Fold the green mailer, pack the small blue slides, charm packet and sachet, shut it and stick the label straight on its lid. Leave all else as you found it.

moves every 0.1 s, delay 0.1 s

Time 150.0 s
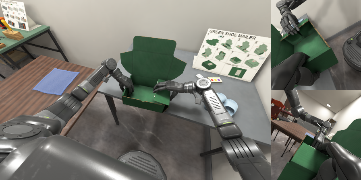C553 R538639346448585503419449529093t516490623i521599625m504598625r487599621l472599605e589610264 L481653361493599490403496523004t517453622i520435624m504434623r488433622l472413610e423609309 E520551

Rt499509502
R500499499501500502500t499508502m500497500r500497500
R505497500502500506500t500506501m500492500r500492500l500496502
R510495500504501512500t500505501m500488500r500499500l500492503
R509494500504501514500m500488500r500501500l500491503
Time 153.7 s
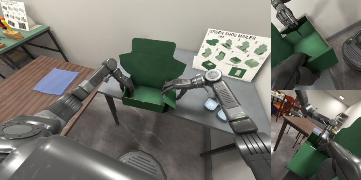C553 R550633342464593496409465522077t515501626i521596626m504589625r488591622l472594608e597602266 L481654361492599490403495523004t518453622i522435624m505434624r488434621l472412610e423609309 E520551

Rt501501500i500498500m500501500l500498501
R499499499500501501500t501500500i500499500m500501500l500497501
R498494497500504504500r500499500
R498488495501507508500t499502500i500501500
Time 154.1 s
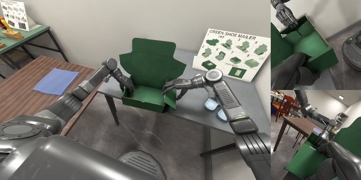C553 R550633342463593496409465523075t516500626i520594627m504588625r488590622l472591608e597602266 L481654361492599490403495523004t518453622i522435624m505434624r488434621l472412610e423609309 E520551

R501487495503506512500t499503500m500499500r500499500
R506489497504504515500t499504500i501500500r500499500l500501500
R514495497505503518500t500504500i500498500m500498500r500499500
R516500496504502515500t500495499i500502499m500497500r500497500l500497500
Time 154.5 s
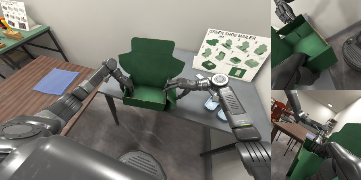C553 R550628341447585503419448528071t515504626i521594627m504587625r488589622l472591609e598606261 L481653361492599490403495523003t518453622i522435624m505434624r488434621l472412610e423609310 E520551

Rt500499499i500497499r500497500
Rt500504499i500493499l500497500
Rt500507499i500491499
R500499499500500500500t500511500i500496500m500496499 L500499499500500500500
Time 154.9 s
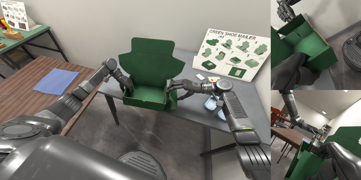C553 R553629340439579506425440527066t515506625i521589626m504585625r488586622l472587609e598608258 L481653361493599489403495523003t518453622i522435624m505434624r488435621l472412610e423609309 E520551

Rt502529496i500486500m500491499
Rt503538491i500480498m500489498
Rt500492500i500501500m500503501
Rt498476502i500509500
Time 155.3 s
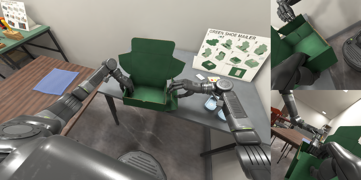C553 R554628340439579506425440527024t517536621i521575625m504576624r488586622l472587609e598608258 L482654361493599490403495523003t518453622i522435624m505434624r488435621l472412610e423609309 E520551

Rt498467503i500513500
Rt499487500i500504500m500503500
Rt500499500
R502497500501499503500i500498500 L500499499
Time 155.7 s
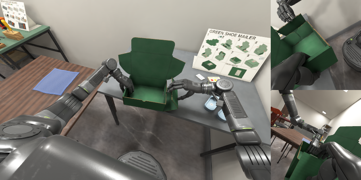C553 R554629340439579506425440527065t515505624i521586625m504584625r488586622l472587609e598608258 L482654361493599490403495523003t518453622i522434624m505434624r488435621l472412610e423609309 E520551

R507492502502497509500 L500501499
R514493503503497512500 L500502499
R521500502503498512500 L500503499
R523511502502500510500t500501500 L500503499
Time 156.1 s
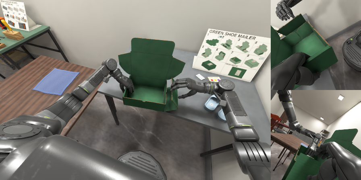C553 R557627342429571506432430523061t515508624i521584625m504585625r488586622l472587609e596607261 L482654361493599490403495523003t518453622i522435624m505434624r488435621l472412610e423609309 E520551

R520518506502501508500
R513522507502501506500
R504522505501501504500
R495518502
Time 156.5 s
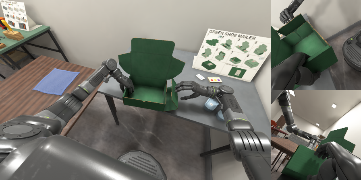C553 R564634344422562509441422522060t515509624i521584625m504585625r488586622l472587609e593603269 L482654361493599490403495523003t519453622i522435624m505434623r488435621l472412610e423609310 E520551

R486511502
R480504504499499497500
R476500505499499496500
R473497505499499495500
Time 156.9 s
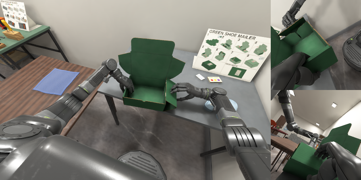C553 R559638345422562508441423522060t515509624i521584625m504585625r488586622l472587609e589602272 L482654361493599490403496523003t518453622i522435624m505434623r488435621l472412610e423609309 E520551

R472497505499500494500 Li498520492m500507497
R472497505499499493500
R476498505499499493500
R481498504499500493500e500501499
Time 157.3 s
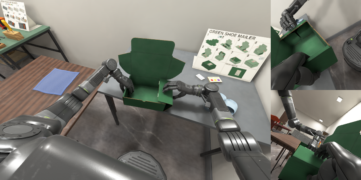C553 R547638348428570506433429522061t515509624i521584625m504585625r488586622l472587609e586607270 L482654361493599490403496523003t518453622i520435624m504434623r488435621l472412610e423609310 E520551

R485500503498500493500e502500499
R489500501499500494500t500501500
hold
hold
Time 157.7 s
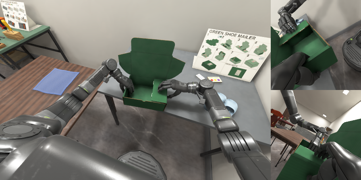C553 R541638349435576504427436523061t515508624i521584625m504585625r488586622l472587609e586607269 L482654361493599490403496523003t518453622i520435624m504434623r488435621l472412610e423609310 E520551

R500500500
hold
hold
R499501500498498494500i500495500r500495500l500494500
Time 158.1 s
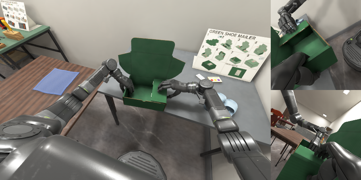C553 R541638349435576505427436523061t515508624i521584625m504585625r488586622l472587609e586607269 L482654361493599490403496523003t518453622i520435624m504434623r488435621l472412610e423609310 E520551

R498503500496497487500
R497504501496497483500i500495500r500495500l500494500
R497505500496497483500i500495500r500501500l500494500
R497505500497497483500t500499500i500495500l500494500
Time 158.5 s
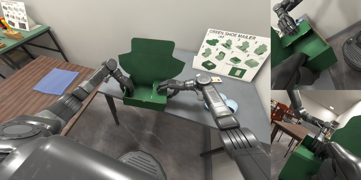C553 R541640349450587499416452523058t515509624i521579625m504585625r488581621l472580609e587605271 L482654361493599490403496523003t518453622i520435624m504434623r488435621l472412610e423609310 E520551

R498506499497498483500t500508500i500497500m500498500r500499500l500499500
R499506499497498484500r500499500l500502500
R499506499497498486500t500509500i500498500m500497500l500501500
R499506500498498487500t500506500i500496500m500496500r500499500l500498500
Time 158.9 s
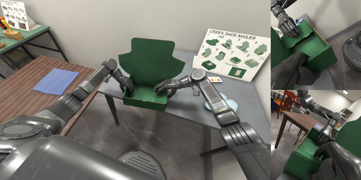C553 R541643349471596493406473522049t515515624i521576625m504583625r488581622l473578609e588601274 L482654361493599490403496523003t518453622i520435624m504434623r488435621l472412610e424609310 E520551

R500508499498499489500t500505499i500495499m500496499l500496500
R501507499498499491500t500505499i500494499m500496499l500496500
R501507499498499492500m500496500l500496500
R501506499499499494500t500504500i500496500r500499500
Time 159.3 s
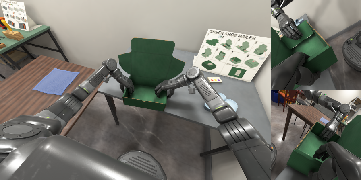C553 R541646348486598490403488520039t515520624i521571625m504578624r488580622l473574609e586598277 L482654361493599490403496523003t518453622i520435624m504434623r488435621l472412610e424609310 E520551

R502505499t500505499i500497500m500497500l500498500
R502504499500500498500t500507499i500496500m500497500l500498500
R502504499500500498500t500508499i500495500m500497500r500499500l500498500
R503504499t500508499i500494499m500497500r500498500l500498500
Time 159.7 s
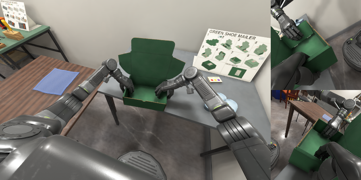C553 R542648348491599489402493520033t515523623i521568625m504575625r488579622l473571609e586598277 L482654361493599490403496523003t518453622i520435624m504434623r488435621l472412610e424609310 E520551

R503504499t500509499i500494499m500496500l500497500
R503504498500500500500t500509498i500494498m500496499r500498500l500497500
R503504499t500509498i500493499m500496499r500498500l500497500 Lt502466477i500520493m500507498r500503500
R503504499t501509498i500493499m500497500r500498500l500497500
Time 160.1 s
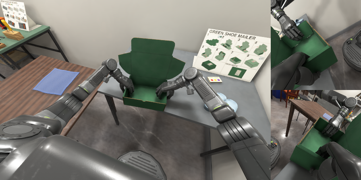C553 R543649348492599489402495520021t515530623i521564624m504570624r488577622l473568609e586598277 L482654361493599490403496523003t518453622i520435624m504434623r488435621l472412610e424609310 E520551

R503504499t501509498i500492498m500497500r500498500 L500503500
R504504498t501510498i499491498m500497500r500497500l500498500
R504505498t500511497i499489497m500497499l500498500
R505506498500503500500t500511497i499488497m500497499r500497499
